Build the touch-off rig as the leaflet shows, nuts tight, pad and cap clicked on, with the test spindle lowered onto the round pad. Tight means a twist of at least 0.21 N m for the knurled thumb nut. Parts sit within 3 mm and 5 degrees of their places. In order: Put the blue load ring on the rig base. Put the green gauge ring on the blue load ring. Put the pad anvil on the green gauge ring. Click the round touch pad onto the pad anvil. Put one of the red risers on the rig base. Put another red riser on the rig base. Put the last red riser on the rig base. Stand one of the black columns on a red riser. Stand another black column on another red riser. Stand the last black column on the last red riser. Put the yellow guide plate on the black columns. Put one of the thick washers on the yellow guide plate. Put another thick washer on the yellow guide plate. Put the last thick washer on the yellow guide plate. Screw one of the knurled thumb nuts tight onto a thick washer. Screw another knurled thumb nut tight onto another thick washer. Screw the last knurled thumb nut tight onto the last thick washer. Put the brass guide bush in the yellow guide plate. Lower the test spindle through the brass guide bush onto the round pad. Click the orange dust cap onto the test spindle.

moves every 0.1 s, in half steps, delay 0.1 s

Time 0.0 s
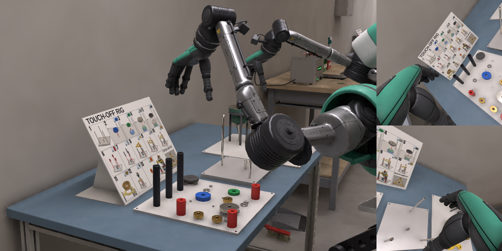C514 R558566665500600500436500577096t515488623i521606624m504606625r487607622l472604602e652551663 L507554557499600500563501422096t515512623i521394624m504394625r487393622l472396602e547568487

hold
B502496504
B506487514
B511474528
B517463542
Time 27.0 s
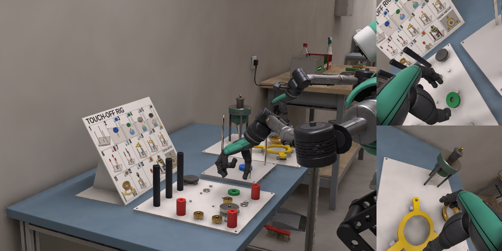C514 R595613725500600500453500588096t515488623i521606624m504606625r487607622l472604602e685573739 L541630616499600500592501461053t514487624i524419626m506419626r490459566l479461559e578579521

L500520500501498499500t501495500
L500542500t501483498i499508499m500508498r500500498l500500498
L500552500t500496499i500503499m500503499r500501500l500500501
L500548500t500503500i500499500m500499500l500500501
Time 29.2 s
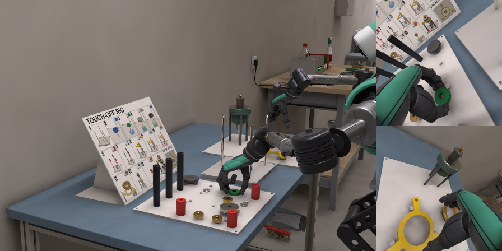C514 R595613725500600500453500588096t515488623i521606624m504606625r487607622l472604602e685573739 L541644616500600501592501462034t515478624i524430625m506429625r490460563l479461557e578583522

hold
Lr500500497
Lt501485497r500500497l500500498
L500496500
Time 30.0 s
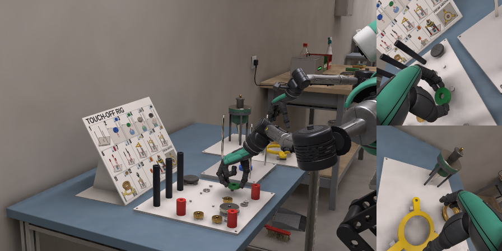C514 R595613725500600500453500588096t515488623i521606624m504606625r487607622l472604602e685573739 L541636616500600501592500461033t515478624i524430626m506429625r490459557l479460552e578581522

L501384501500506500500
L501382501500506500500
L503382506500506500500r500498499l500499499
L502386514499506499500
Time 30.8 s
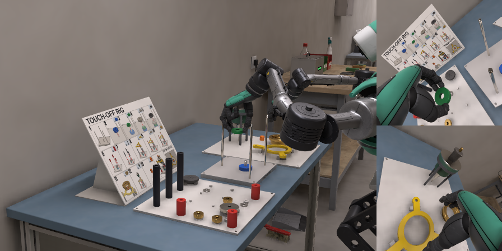C514 R595613725500600500453500588096t515488623i521606624m504606625r487607622l472604602e685573739 L543594623499600500588501453033t515478624i524430625m506429625r490457556l478458551e572570529

L529480610500506500500
L531488611500506500500
L532490613501506501500e475482608
L531496611501506501500
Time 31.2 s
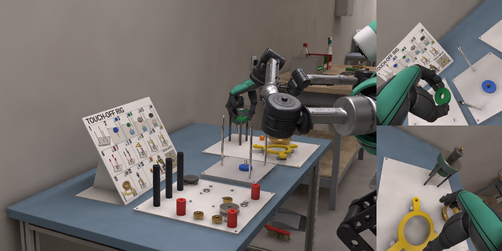C514 R595613725500600500453500588096t515488623i521606624m504606625r487607622l472604602e685573739 L550588648500600500586500449033t515478624i524430625m506429625r490457556l478458551e562568551

L528518603501508501500
L526546591503508500500
L518578563503508500500
L510600534500506500500
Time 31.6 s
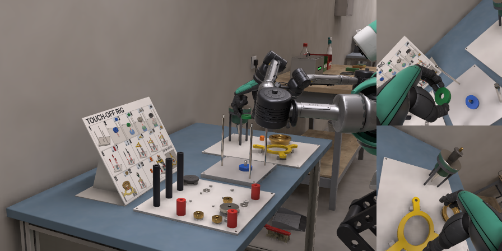C514 R595613725500600500453500588096t515488623i521606624m504606625r487607622l472604602e685573739 L556594668500600500583500444033t515478624i524430625m506429625r490457556l478458551e561567571

L502614511500506500500e500546492
L501616501503506500500e502546482
L500608497503506500500
L500596497
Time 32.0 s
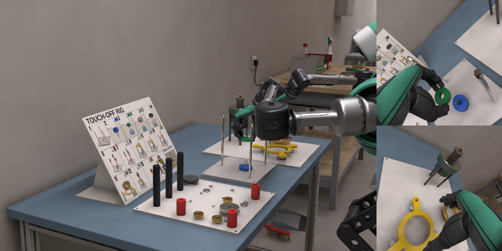C514 R595613725500600500453500588096t515488623i521606624m504606625r487607622l472604602e685573739 L557617671500600500581500441033t515478624i524430625m506429625r490457556l478458551e561576573

L500572497500504500500
L500546500t502486497
L500520500
hold
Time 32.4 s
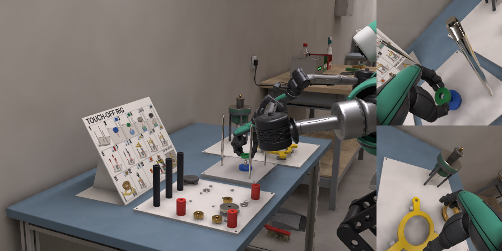C514 R595613725500600500453500588096t515488623i521606624m504606625r487607622l472604602e685573739 L556630671500600500579500439033t515478624i524430625m506429625r490457556l478458551e562584571

hold
hold
L500502500
L500506500500500503500
L500510500498500504500
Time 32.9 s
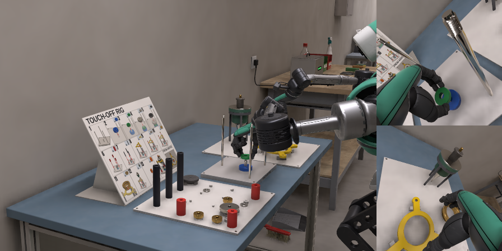C514 R595613725500600500453500588096t515488623i521606624m504606625r487607622l472604602e685573739 L556630671500600501579500439033t515478624i524430625m506429625r490457556l478458551e562584571

L501510499
L501510499
L500510500
L500510500
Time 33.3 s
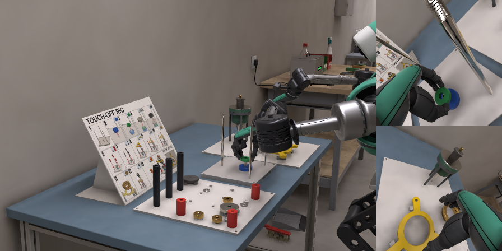C514 R595613725500600500453500588096t515488623i521606624m504606625r487607622l472604602e685573739 L556633671498600500579501439033t515478624i524430625m506429625r490457556l478458551e562585571

L500510500
L500510500
L500512500
L501512499
